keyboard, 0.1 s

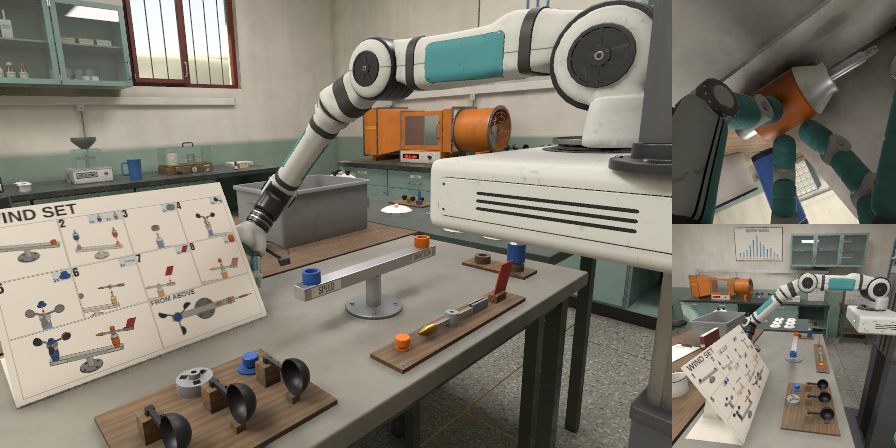R -270 335 922, -52 71 -47, -52 -70 -49, 20, tips 0 -15 143, 100 -33 139, 11 16 145, -11 16 145, -102 -33 138. Base. Camera 380, -1 22 97, 100 3 0

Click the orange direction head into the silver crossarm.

> d1 w1
